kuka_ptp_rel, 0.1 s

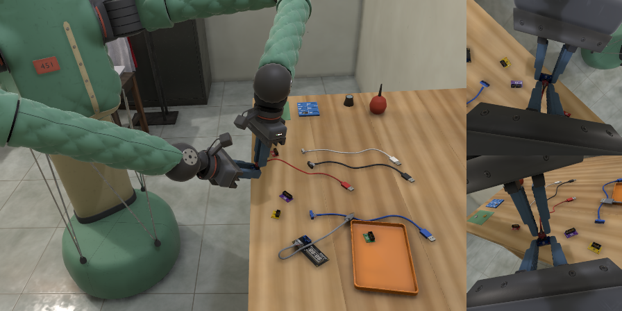R joints 107 9 -127 97 -127 -7 49, 743 281 68, 9 86 -51, 99 -11 -1, 24. L joints 102 58 -108 107 102 -75 -50, 746 305 93, -4 -18 -98, -99 10 2, 11. Torso joints 573. Camera 1389 -138 711, -69 39 -61, 55 83 -8

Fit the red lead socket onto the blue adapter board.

R: GRIP(0.3)
L: PTP_REL {A1 -0.11, A2 -0.03, A3 -0.01, A4 -0.02, A5 -0.07, A6 0.08, A7 0.00}
L: GRIP(0.2)
